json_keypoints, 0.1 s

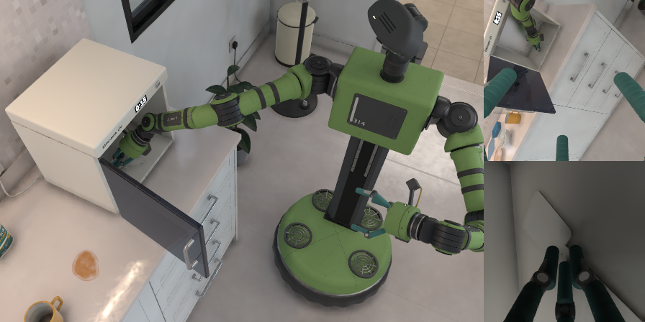R 487 -761 38, 53 -50 -69, -84 -39 -36, 14. L 439 54 304, -23 -89 -39, -81 40 -43, 102. Camera 1133 54 1329, -54 -27 -80, -45 89 0
{"right": {"points": [423.3, -701.1, 120.5, 501.1, -754.4, 44.4, 472.4, -767.8, 32.0]}, "left": {"points": [466.9, 160.6, 351.4, 389.5, 78.2, 278.3, 488.6, 29.4, 330.3]}}

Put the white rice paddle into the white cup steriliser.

{"right": {"points": [423.5, -701.1, 118.6, 505.5, -752.4, 44.2, 468.1, -769.8, 28.2]}, "left": {"points": [467.0, 160.3, 351.3, 389.6, 77.9, 278.3, 488.6, 29.1, 330.2]}}
